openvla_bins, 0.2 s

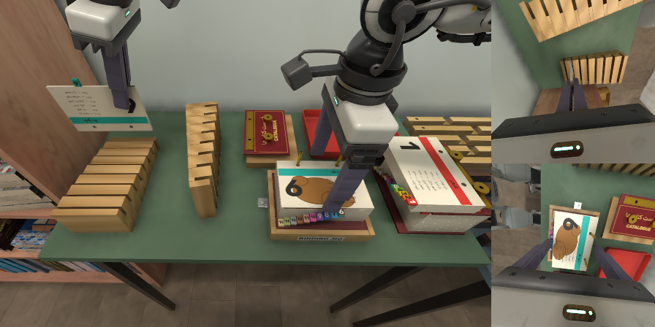R 137 20 403, 0 64 76, 2 -76 64, 111. L -226 -118 428, -26 62 74, 1 77 -64, 5. Base. Head 0 50. Camera 421, 0 -64 -77

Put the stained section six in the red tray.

128 132 133 128 128 128 221 128 128 128 128 128 128 10 128 128 128 128 128
